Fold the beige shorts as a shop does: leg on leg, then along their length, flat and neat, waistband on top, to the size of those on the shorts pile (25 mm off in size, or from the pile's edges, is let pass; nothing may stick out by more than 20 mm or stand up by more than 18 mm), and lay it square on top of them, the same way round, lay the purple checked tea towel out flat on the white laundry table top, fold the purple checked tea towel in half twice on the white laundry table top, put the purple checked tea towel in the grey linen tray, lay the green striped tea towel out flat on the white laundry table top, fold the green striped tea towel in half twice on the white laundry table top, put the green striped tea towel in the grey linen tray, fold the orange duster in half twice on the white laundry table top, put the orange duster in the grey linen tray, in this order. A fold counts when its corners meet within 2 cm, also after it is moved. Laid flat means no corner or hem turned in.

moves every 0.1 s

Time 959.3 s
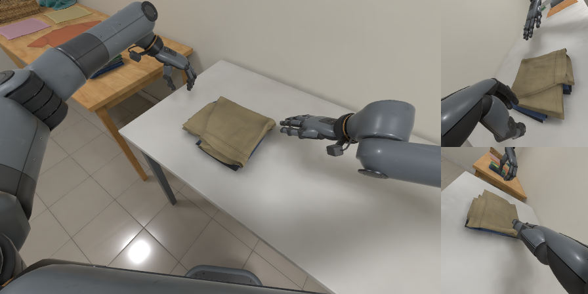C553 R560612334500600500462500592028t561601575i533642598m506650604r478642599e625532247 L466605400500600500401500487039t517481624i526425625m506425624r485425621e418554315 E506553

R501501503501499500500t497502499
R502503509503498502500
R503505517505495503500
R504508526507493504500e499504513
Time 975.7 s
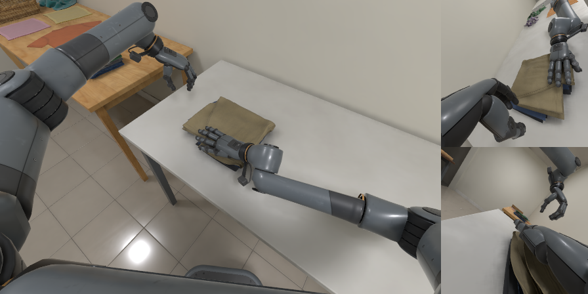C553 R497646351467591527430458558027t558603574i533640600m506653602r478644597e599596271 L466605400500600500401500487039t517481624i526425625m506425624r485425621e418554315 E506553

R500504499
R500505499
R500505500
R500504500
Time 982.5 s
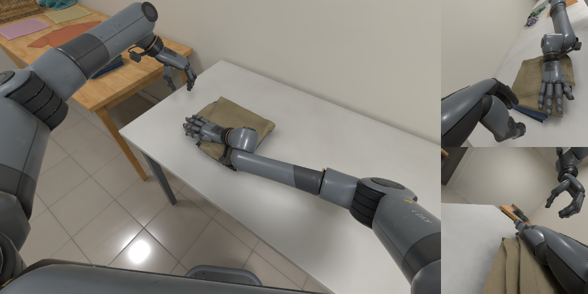C553 R483650370467591527430458558027t558603574i533640600m506653602r478644597e581595286 L466605400500600500401500487039t517481624i526425625m506425624r485425621e418554315 E506553

R500504499
R500503499
hold
Rt499500500
hold
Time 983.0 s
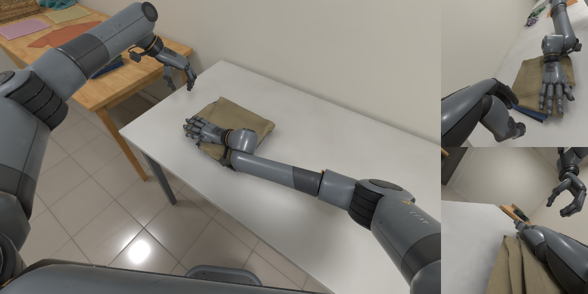C553 R483651370467591527430458558027t558603574i533640600m506653602r478644597e580596286 L466605400500600500401500487039t517481624i526425625m506425624r485425621e418554315 E506553

hold
hold
hold
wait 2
R500492500
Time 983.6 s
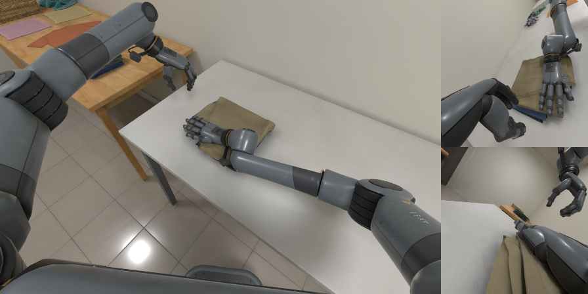C553 R483651370467591526430458558027t557603574i533640600m506653602r478644597e580596286 L466605400500600500401500487039t517481624i526425625m506425624r485425621e418554315 E506553

R500485500t501500500
R500481500
R500481500
R500481500
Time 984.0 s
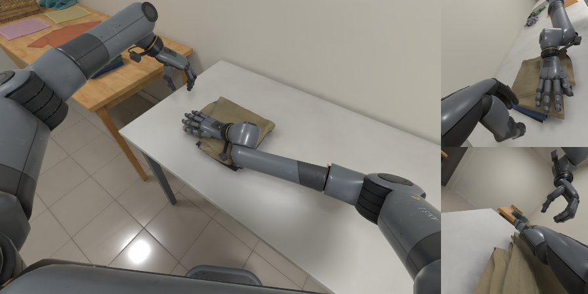C553 R483643370467591526430458558027t559603574i533640600m506653602r478644597e583593287 L466605400500600500401500487039t517481624i526425625m506425624r485425621e418554315 E506553

R500483500t499500500
R500489500
hold
hold
hold
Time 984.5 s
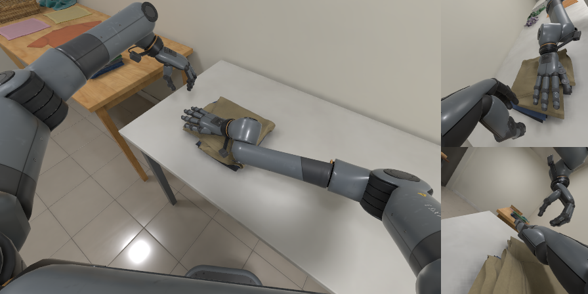C553 R483639370467591527430458558027t558603574i533640600m506653602r478644597e585590288 L466605400500600500401500487039t517481624i526425625m506425624r485425621e418554315 E506553

R506496495
R514491489e518494494
R523487483e528491489
R529484478e534488484
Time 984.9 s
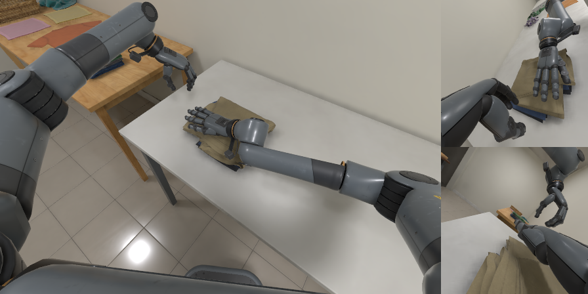C553 R489636365467591527430458558027t558603574i533640600m506653602r478644597e592588285 L466605400500600500401500487039t517481624i526425625m506425624r485425621e418554315 E506553

R531484476
R531485476
R531488476499501499500
R532491476499503499500
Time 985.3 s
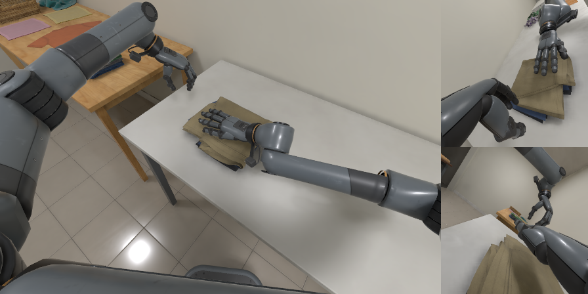C553 R503629355468591527430458558027t558603574i533640600m506653602r478644597e606583276 L466605400500600500401500487039t517481624i526425625m506425624r485425621e418554315 E506553

R532492477498504499500
R533492478498504498500
R534492479498504498500
R534493479498504498500
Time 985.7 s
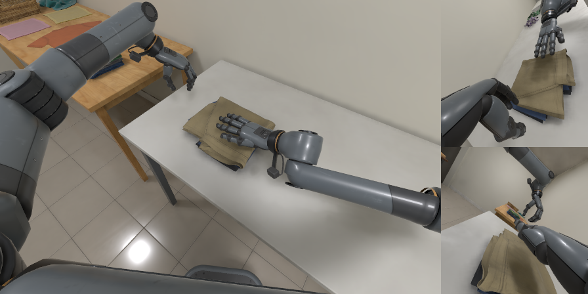C553 R517626345472592527433461564027t558603574i533640600m506653602r478644597e617577263 L466605400500600500401500487039t517481624i526425625m506425624r485425621e418554315 E506553

R535494480498504498500
R536494482497505498500
R536494483497505498500
R537495483498504498500
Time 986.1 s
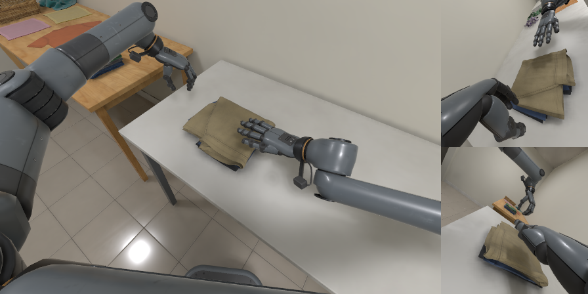C553 R533623337476594526437465570027t558603574i533640600m506653602r478644597e625566249 L466605400500600500401500487039t517481624i526425625m506425624r485425621e418554315 E506553

R538495483498504498500
R538496484498505498500
R539497485498505498500
R539497486498504498500
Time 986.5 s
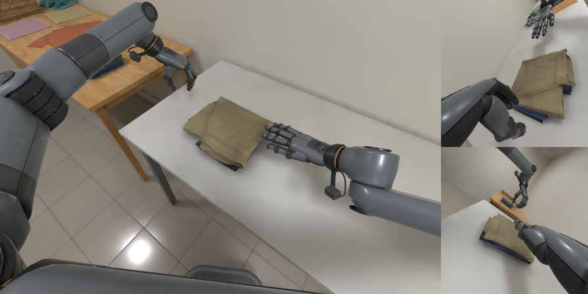C553 R551621330480595525442468575027t558603574i533640600m506653602r478644597e628552236 L466605400500600500401500487039t517481624i526425625m506425624r485425621e418554315 E506553

R533498489498503498500
R527499491498503499500
R524499492498503499500
R522499492499502499500
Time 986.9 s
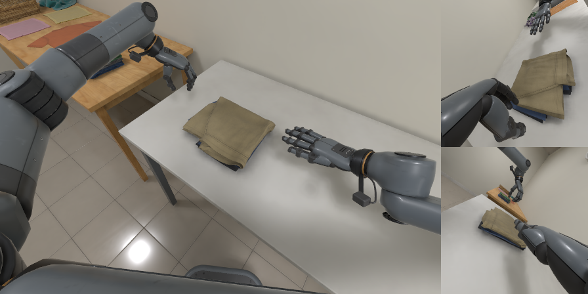C553 R564620325483596523445471578027t558603574i533640600m506653602r478644597e627541228 L466605400500600500401500487039t517481624i526425625m506425624r485425621e418554315 E506553

R522499492499502499500
R522500493499503499500
R520500494499502499500e498495488
R517500495499502499500e498498491
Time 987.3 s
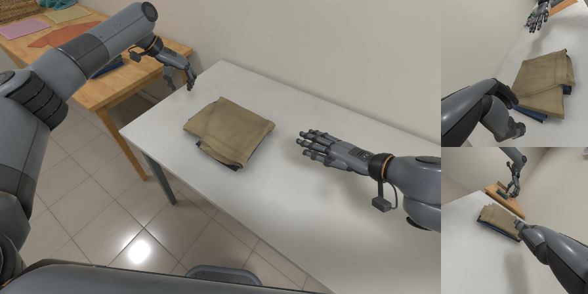C553 R574620322485596523447473580027t558603574i533640600m506653602r478644597e626538222 L466605400500600500401500487039t517481624i526425625m506425624r485425621e418554315 E506553

R511501497e499499494
R504500499e500500497
hold
hold
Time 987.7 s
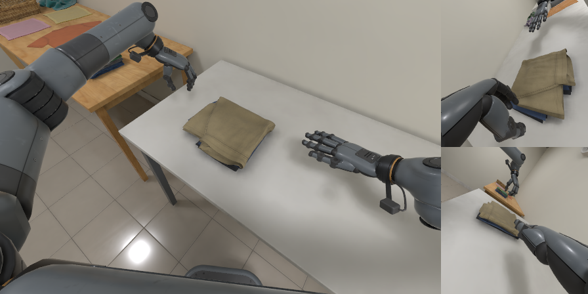C553 R577620321486596522448474581027t558603574i533641599m506653602r478644597e626538220 L466605400500600500401500487039t517481624i526425625m506425624r485425621e418554315 E506553

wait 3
R499500500
hold
R499500500
hold
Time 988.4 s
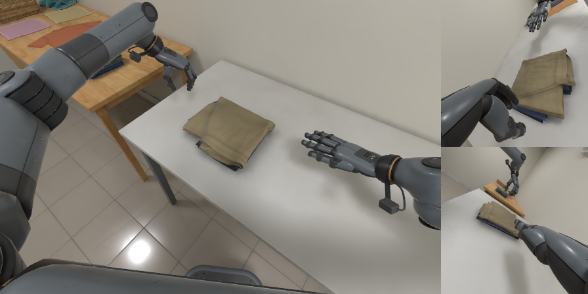C553 R576620321486597522448474581027t558603574i533641599m506653602r478644597e626538221 L466605400500600500401500487039t517481624i526425625m506425624r485425621e418554315 E506553

hold
R501497499499501500500 L499498497500497500500t500501500
R502493498498503499500 L499497493500493500500m500499500r500499500
R501490497497503499500 L498496489500491500500
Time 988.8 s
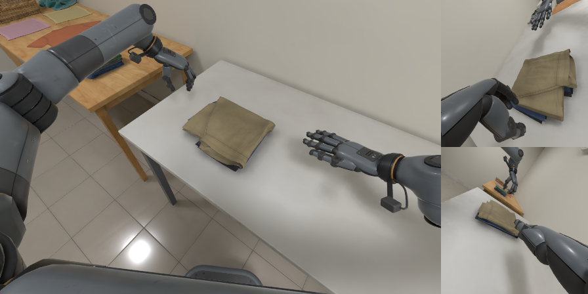C553 R577618321488597521450476583027t558603574i533641599m506653602r478644597e625536220 L466604397500600500402500480040t517481624i526425625m506425624r485425621e414554313 E506553

R500488497497503499500 L498495487500489500500t500501500
R502487497497504499500 L498495486500488500500t500501500i500499500r500499500
R506487497496506498500 L499494484500487500500e474490483
R506487497495507498500e500504490 L499494483500486500500t500501500m500499500e475488482
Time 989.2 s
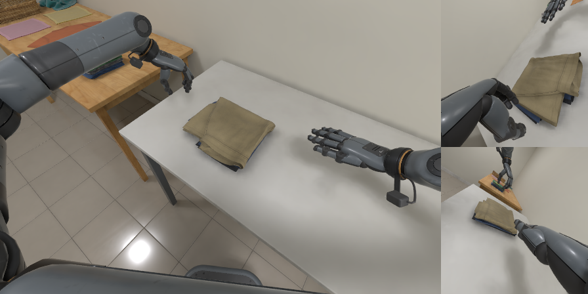C553 R578614319491598517455480587027t558603574i533641599m506653602r478644597e625534218 L465603392500600500407500464041t517482624i526425625m506424624r485424621e403552306 E506553

R505486497495507498500e500506489 L498493482500485500500t500501500i500499500
R505484497495506498500e499505491 L497493482500485499500i500499500r500499500
R504484497495506499500e500504491 L498493483500485499500t500501500
R504485497496506499500e500507492 L498495483500485500500t500501500i500499500m500499500r500499500
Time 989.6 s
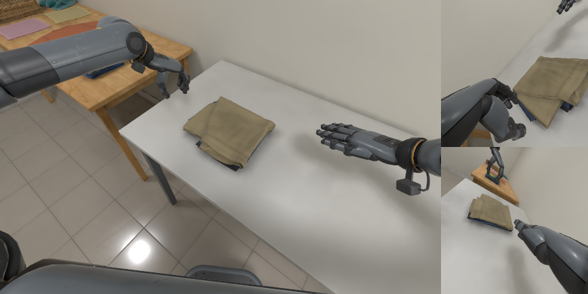C553 R581606318495599510464488593027t558603574i533641599m506653602r478644597e625536214 L464599383500600500419500441043t517483624i526424625m506423624r485423621e394546298 E506553

R506485497496506498500e499502494 L499494483500485500500
R506488497496504498500e499494496 L499494483500485500500t500502500i500499500m500499500r500499500
R502493498e499494500 L498494483500485500500
L498495486500488499500t500501500
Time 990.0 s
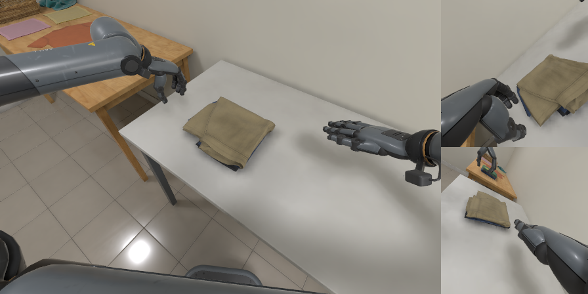C553 R583602317497600506468493595027t558603574i533641599m506653602r478644597e624535212 L463597377500600500432500426045t517484624i526423625m506422624r485422621e388542291 E506553

L499498493
hold
L501500500
hold
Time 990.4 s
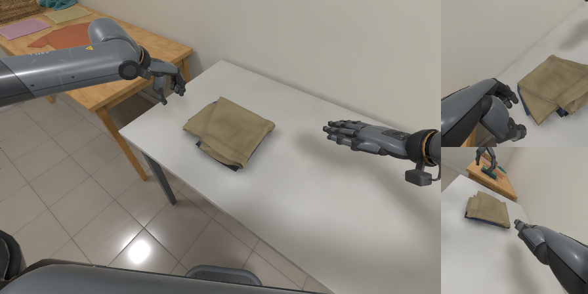C553 R582602317497600506468493595027t558603574i533641599m506653602r478644597e624535212 L463597375501600500436500423045t517484624i526423625m506422624r485422621e387542289 E506553

hold
R500500499500501500500i500502497
hold
Rt509494503i500499501m500498501
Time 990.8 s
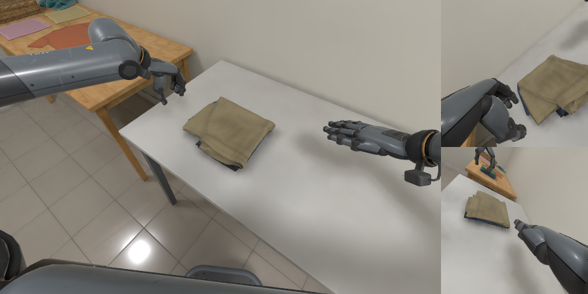C553 R583602317497600506469493595027t558603574i533641600m506653602r478644597e624535212 L463596375501600500436500423045t517484624i526423625m506422624r485422621e387542289 E506553

Rt522470518i499488511m500492508r501495505
Rt516440537i497479517m500477517r502486513
Rt486415546i497470520m500464520r502478517
Rt444413535m500466515r502477516
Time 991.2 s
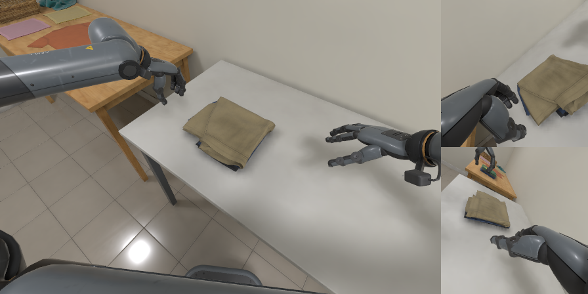C553 R583602317497600506469493595065t569537616i530613620m506624621r480628612e624535212 L463596375501600500436500423045t517484624i526423625m506422624r485422621e387542289 E506553

Rt444436515i499488506m500478507r502475512
Rt460467501m500488502r502484507
Rt485485496r501490504
Rt494494498m500497500r500497501
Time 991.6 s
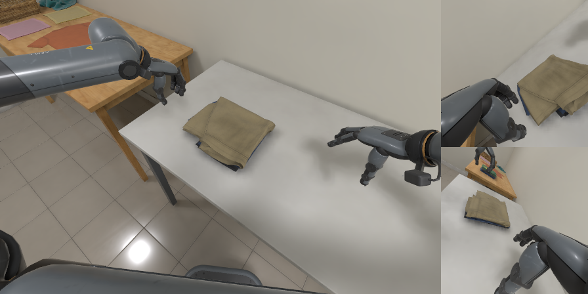C553 R583602317497600506469493595096t519489623i529606623m506607625r482608621e624535212 L463596375501600500436500423045t517484624i526423625m506422624r485422621e387542289 E506553

Rt497497499 B500500497
B500500493
B500500486
B500500480
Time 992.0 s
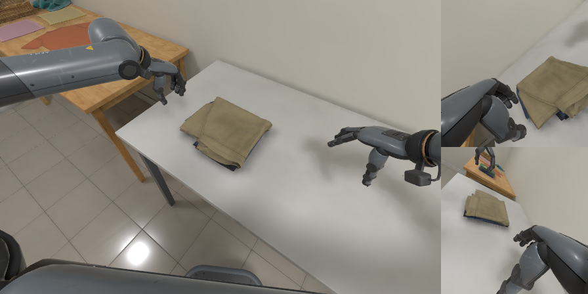C553 R583602317497600506469493595096t517487622i529606623m506607625r482607621e624535213 L463597375501600500436500423045t517484624i526423625m506422624r485422621e387542288 E506553

B500500474
B500500470
R501500500 L501500500 B500500465
B500500460
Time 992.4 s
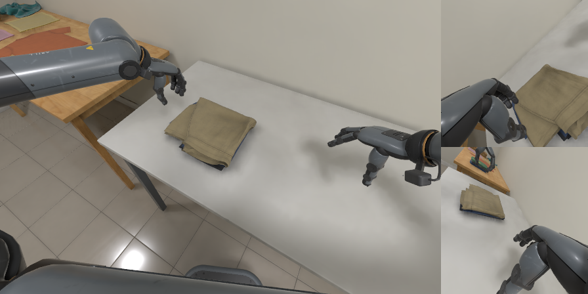C553 R583602317497600506469493595096t517487622i529606623m506607625r482607621e624535214 L464597375501600500436500423045t517484624i526423625m506422624r485422621e386542288 E506553

B500500455
B500500451
R501500499 L501499500 B500500447
B500500442
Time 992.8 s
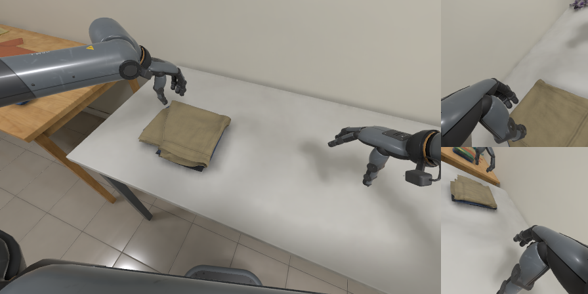C553 R583602317497600506469493595096t517487622i529606623m506607625r482607621e624536215 L464596375501600500436500423045t517484624i526423625m506422624r485422621e386542287 E506553

B500500437
B500500434
B500500431
L500500500 B500500427
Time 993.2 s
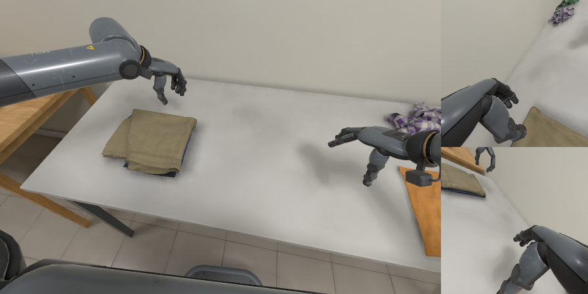C553 R583602316497600506469493595096t517487622i529606623m506607625r482607621e624536215 L464596375501600500436500423045t517484624i526423625m506422624r485422621e385542286 E506553

B500500424
L501500500 B500500422
B500500419
B500500418
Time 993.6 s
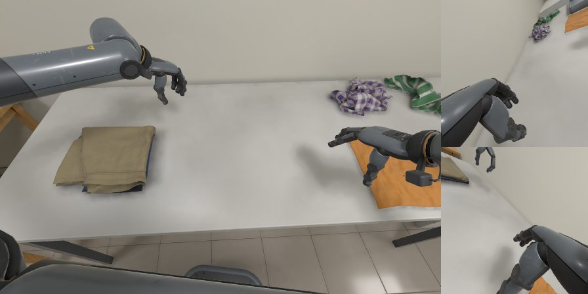C553 R583602316497600506469493595096t517487622i529606623m506607625r482607621e624536212 L464597375501600500436500423045t517484624i526423625m506422624r485422621e387542290 E506553

B500500417
R500499499 B500500416
B500500414
B500500414
